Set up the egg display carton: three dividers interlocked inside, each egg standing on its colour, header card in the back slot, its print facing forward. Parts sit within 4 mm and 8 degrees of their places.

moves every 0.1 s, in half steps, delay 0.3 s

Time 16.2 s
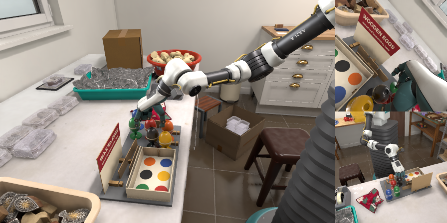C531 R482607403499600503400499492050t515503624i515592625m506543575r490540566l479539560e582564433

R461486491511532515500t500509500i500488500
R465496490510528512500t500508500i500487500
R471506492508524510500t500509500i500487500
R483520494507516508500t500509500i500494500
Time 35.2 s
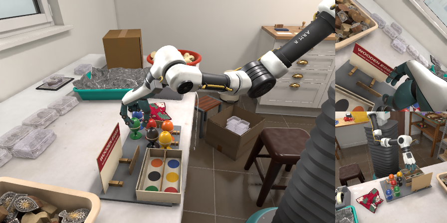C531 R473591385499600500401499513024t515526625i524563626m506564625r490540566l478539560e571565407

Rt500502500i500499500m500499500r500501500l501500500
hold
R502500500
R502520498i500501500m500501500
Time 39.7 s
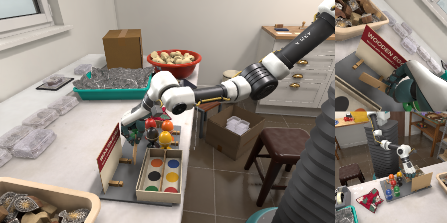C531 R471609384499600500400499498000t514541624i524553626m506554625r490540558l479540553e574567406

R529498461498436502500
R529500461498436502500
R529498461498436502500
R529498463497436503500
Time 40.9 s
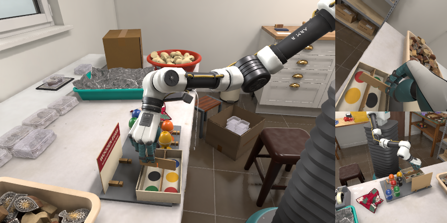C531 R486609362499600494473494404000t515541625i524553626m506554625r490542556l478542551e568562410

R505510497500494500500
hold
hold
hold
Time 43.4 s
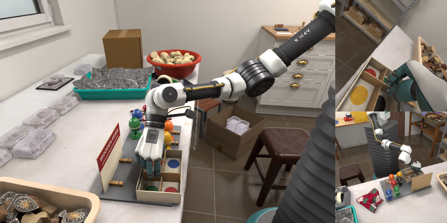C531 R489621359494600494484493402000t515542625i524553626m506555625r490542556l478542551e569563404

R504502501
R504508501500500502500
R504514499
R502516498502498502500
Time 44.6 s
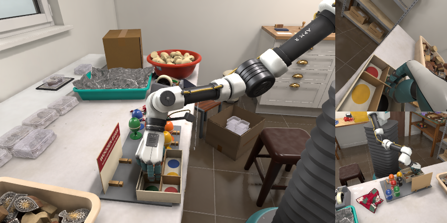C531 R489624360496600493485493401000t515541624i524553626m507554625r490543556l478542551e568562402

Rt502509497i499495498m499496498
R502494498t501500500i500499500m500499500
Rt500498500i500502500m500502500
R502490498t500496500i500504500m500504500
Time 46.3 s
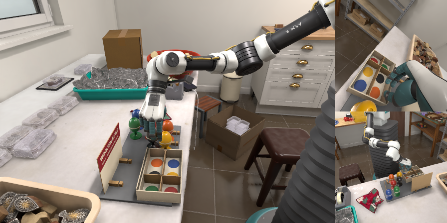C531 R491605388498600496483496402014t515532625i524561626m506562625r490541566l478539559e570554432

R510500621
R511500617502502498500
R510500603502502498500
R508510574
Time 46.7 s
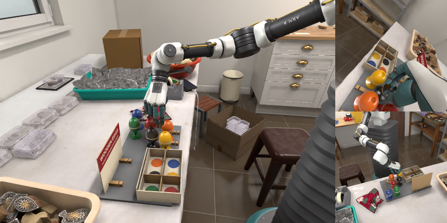C531 R492605411499600498481498402014t515532625i524561626m506562625r490541566l479539560e573543447

R507522543
R505520515
R503506503502500500500
hold
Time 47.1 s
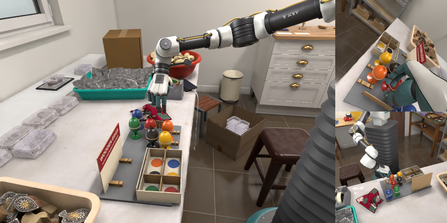C531 R494606431500600499480499402014t515532625i524561626m506562625r490541566l479539560e573537452

hold
hold
hold
R503496497
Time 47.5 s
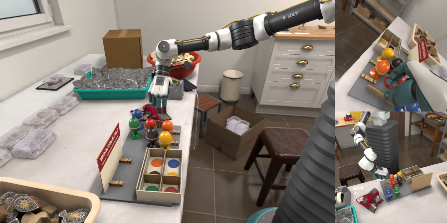C531 R494609434500600500480500402014t515532625i524561626m506562625r490541566l479539560e572538450

R503496495
hold
R505496497
hold
hold
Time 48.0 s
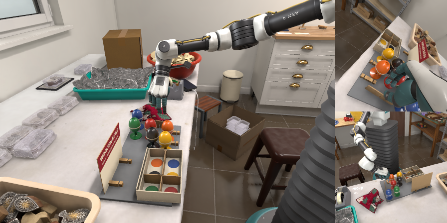C531 R494609434500600500480500402014t515532625i524561626m506562625r490541566l479539560e572538450

R504518501
R503542503
R504558501
R502554500
R502548498
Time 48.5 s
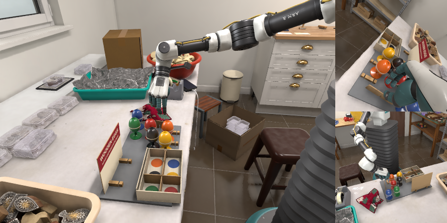C531 R494611434500600500480500402014t515532625i524561626m506562625r490541566l479539560e572539449

R505538497
R505520495
hold
hold
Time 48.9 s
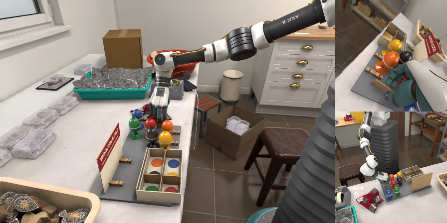C531 R494623435500600499480499402014t515532625i524561626m506562625r490541566l479539560e567545439

hold
hold
hold
R507492497
R509492498
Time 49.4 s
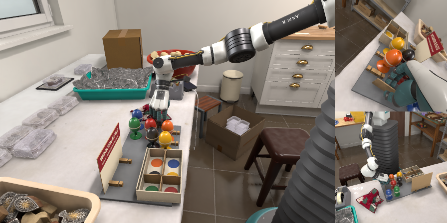C531 R494625435500600500480500402014t515532625i524561626m506562625r490541566l479539560e565545435

hold
hold
hold
Rt500506500i500494500m500496501
hold
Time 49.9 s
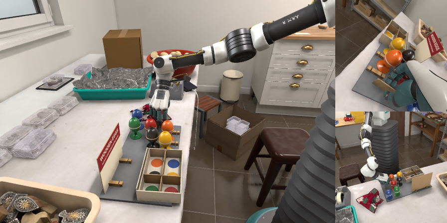C531 R494625435500600500480500402014t515532625i524561626m506562625r490541566l479539560e566545436

Ri500493500m500495500
Rt500505499i500493499m500494499
Rt499505500m500494500
R505488497t499501500m500495500
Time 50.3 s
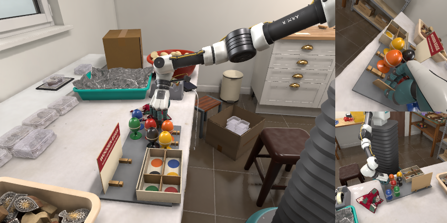C531 R494625435500600500480500402005t516537625i524556626m506558626r490541566l479539560e566545436

R505480497t500504498i499497499m500499499
R504464499t501512495i498495498m500497497r500500498l500500498
R507448497t502519492i497492496m499494495r500500497
R505428497t502519493m499492496l501500497
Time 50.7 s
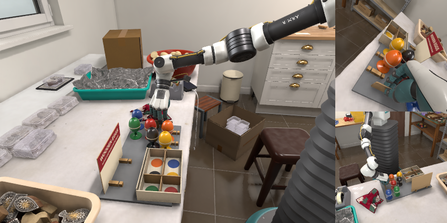C531 R494624435500600500480500402000t515538625i525552626m506554626r490541566l479539560e566545437

R506416491i498491496r500500497
R507414479t503517493r500500497l501501498
R509420461498498500500m500492496l500500498
R510434435498496500500r500500497l500500498
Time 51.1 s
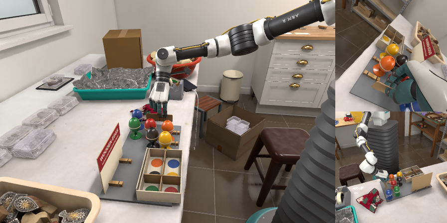C531 R494614435500600500480500402000t515540624i524552625m506554625r490540563l479539557e571542445

R511448412496494499500
R513468394496494499500r500501497l500501498
R512482390496494501500
R513492386496494501500
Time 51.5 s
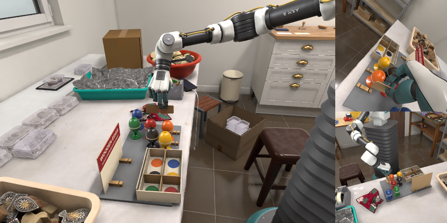C531 R495600426500600500482499402000t515540624i525552625m507554625r490540560l479540554e574532455

R513496388496494501500r500501498l500501498
R513496386496494501500
R513498386496492501500
R514508390496492501500r499501499
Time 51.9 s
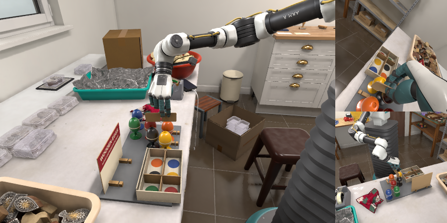C531 R497597404500600497486497401000t515540624i525552625m507554625r490541558l479541553e574537453

R512524400496494501500
R509546422
R507560448498498502500
R506560475500498500500
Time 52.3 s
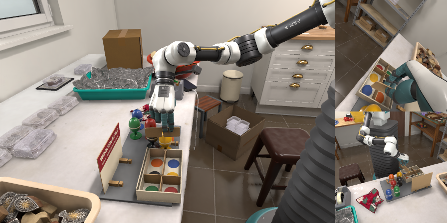C531 R499598383500600494491494401000t515540624i525552625m507554625r490542556l478541551e573551440

R502544490
R502522498
hold
R504498499
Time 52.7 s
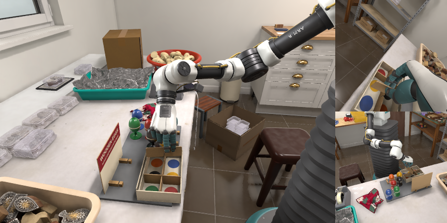C531 R500609373500600493492493401000t515540624i525552625m507554625r490542556l478541551e574561428

R502496498
hold
R502496500498504500500
R502498500497512495500
R502498500495518493500t504516493i496490496m499491495r500501500
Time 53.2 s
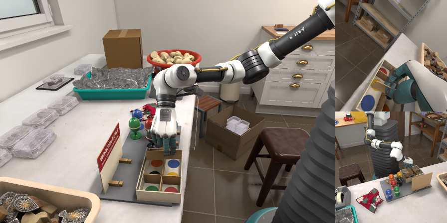C531 R500612374500600493493493401000t515540624i525552625m507554625r490542556l478541551e575562426

R500498500496520491500
R500500500495516493500
R502504500497510495500
R500506500
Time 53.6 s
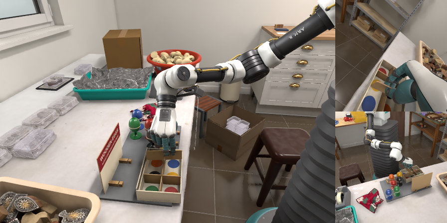C531 R500612374502600491486492401000t515540624i524552625m507554625r490543556l478541551e575562427

R498504500
R498502500t503517494m499493497
R502506498502500502500
R504510499501500506500
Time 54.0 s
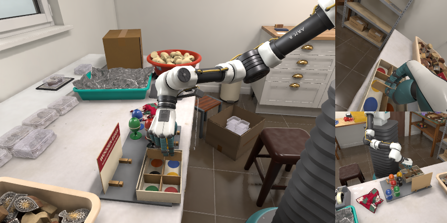C531 R500613374505599489478490403000t516540624i523552625m507553624r490543556l478541551e576562428

R507516497500500508500
R506516499500500508500
R506518499
R502516498500500500500
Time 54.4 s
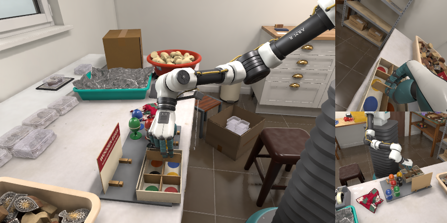C531 R500615374503599489478490403000t515540624i523552625m506553625r490543556l478541551e576563427

R502514498501500496500
R502510498501500494500
R502508498499500494500
R502506500
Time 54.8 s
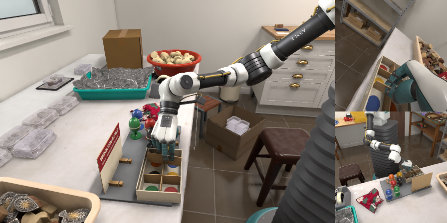C531 R500618374500599489478489403000t515540624i523552625m506553625r490543556l478541551e578564427

R502504500
hold
hold
R502508500500498498500
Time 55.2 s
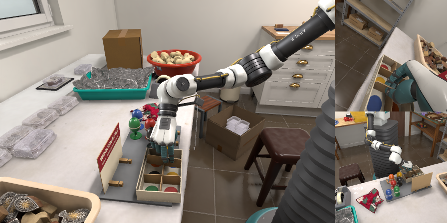C531 R500620373503599489478490403000t515540624i523552625m506553625r490543556l478541551e577564425

R502514500500494498500
R502518500500494498500
R502516500500494498500
R502512500500494498500
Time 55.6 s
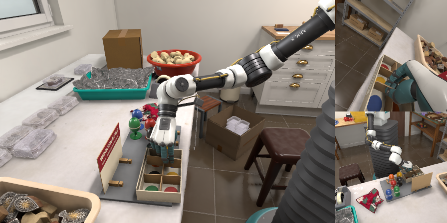C531 R500621373504599489479490403000t515540624i523552625m506554625r490543556l478541551e577564424

R504508501
R506502501501498504500
R506496501502500509500
R506496501502500509500
